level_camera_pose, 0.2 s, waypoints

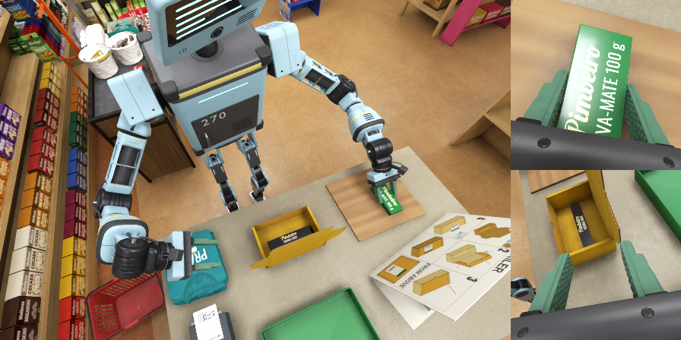R -165 674 133, 78 61 15, 18 1 -98, 50. L 460 918 391, 24 72 -65, -94 0 -35, 57. Base. Camera 951, -7 86 51, 100 8 0
R459668283578561515518501402050 L615730348524572435406500465057 B500500500

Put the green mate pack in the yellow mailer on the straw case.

R459668283578560514518500402050 L605714344514572432402500480048
